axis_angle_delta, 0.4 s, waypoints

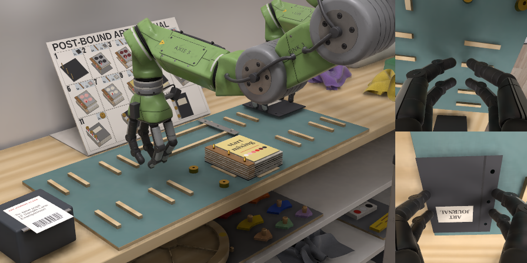R 587 -336 33, 0 0 -100, 0 100 0, 94, tips 18 -55 147, 18 55 146, -18 55 146, -18 -57 146. L 441 229 85, 0 0 -100, -100 -10 0, 15, tips 18 15 146, 18 -16 147, -18 -15 147, -18 15 146. Base. Camera -495 939 626, 69 -62 -38, -67 -74 -2

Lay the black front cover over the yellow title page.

right position: 0.0 -0.1 2.5; rotation: -0.99 0.16 0.02 0.1; gripper: 7.9; thumb: 0.0 1.7 0.0; index: 0.0 -3.0 -0.1; middle: 0.0 -2.9 -0.1; ring: 0.0 3.2 -0.1
left position: 0.0 0.0 0.0; gripper: 1.5; thumb: 0.0 0.0 0.0; index: 0.0 0.0 0.0; middle: 0.0 0.0 0.0; ring: 0.0 0.0 0.0
base: 0.0 0.0 0.0
